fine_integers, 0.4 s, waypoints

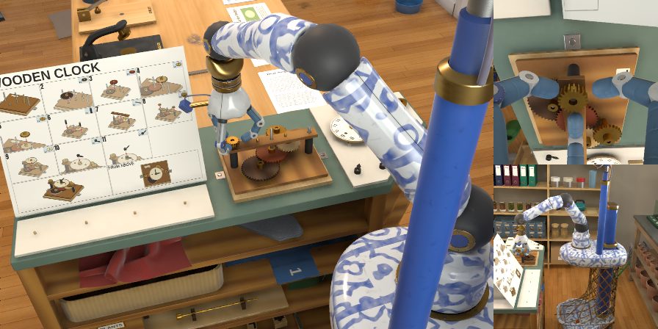R 506 257 997, 0 -2 -100, 80 -60 1, 38, tips 0 -27 133, 23 13 133, -23 13 133. Base. Camera -460 483 1788, 73 -19 -65, -29 -95 -5
50557,25678,99742,27960,14016,-92,3792,0,-2713,13286,2335,1307,13304,-2343,1338,13272,0,0,0

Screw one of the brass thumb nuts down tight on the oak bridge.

50523,25923,99730,18604,25236,-171,3832,0,-2701,13286,2342,1320,13297,-2318,1309,13264,-2,3,0
